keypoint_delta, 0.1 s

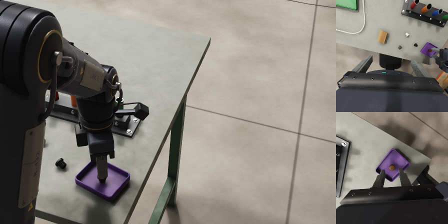R -107 717 627, 0 100 0, 25 0 -97, 38. L -365 523 688, 0 100 0, 99 0 -14, 110. Camera 776, 3 67 75, 100 -5 0

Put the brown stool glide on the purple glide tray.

R500457500501500500501500500 L500500500500500500500500500
